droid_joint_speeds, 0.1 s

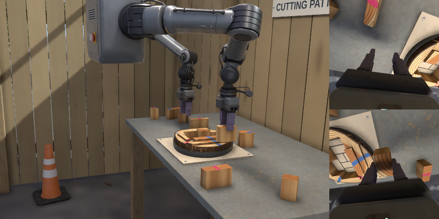R joints 91 47 -115 116 -68 -10 -21, 396 -236 156, 0 0 -100, -3 -100 0, 43. L joints 88 41 -119 106 -61 -9 -24, 425 222 111, 0 0 -100, 5 -100 0, 51. Torso joints 567. Base. Camera -337 -1415 520, 36 91 -21, 93 -36 1

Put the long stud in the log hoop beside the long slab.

[-0.15, -0.79, 0.22, -0.11, -0.15, -0.02, 0.71, 0.63, 0.06, 0.50, -0.05, -0.37, 0.05, 0.29, -0.62, 0.46, 0.000, 0.000, 0.000, 0.00]
